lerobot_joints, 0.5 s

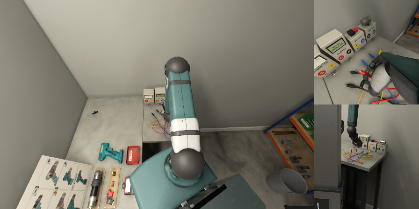R joints 25 61 125 -42 85, 497 -162 82, 64 37 -68, 4 -89 -45, 0, tips 17 36 106, 19 56 108, 6 46 62. Torso joints 886. Base. Camera 6 138 950, 53 -28 -80, -47 -88 0
{"j1.pos": 24.7, "j2.pos": 61.0, "j3.pos": 124.5, "j4.pos": -41.6, "j5.pos": 85.0, "grip.pos": 0, "thumb_x.pos": 17.4, "thumb_y.pos": 36.0, "thumb_z.pos": 106.0, "index_x.pos": 18.5, "index_y.pos": 56.5, "index_z.pos": 108.1, "middle_x.pos": 6.5, "middle_y.pos": 45.7, "middle_z.pos": 62.4, "t1.pos": 886.4, "forward.pos": 0.0, "left.pos": 0.0, "turn_left.pos": 0.0}

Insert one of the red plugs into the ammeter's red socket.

{"j1.pos": 13.1, "j2.pos": 62.3, "j3.pos": 106.1, "j4.pos": -14.0, "j5.pos": 112.7, "grip.pos": 0, "thumb_x.pos": 20.5, "thumb_y.pos": 56.6, "thumb_z.pos": 92.5, "index_x.pos": 23.5, "index_y.pos": 36.0, "index_z.pos": 92.6, "middle_x.pos": 6.5, "middle_y.pos": 44.7, "middle_z.pos": 62.4, "t1.pos": 886.3, "forward.pos": 0.0, "left.pos": 0.0, "turn_left.pos": 0.0}
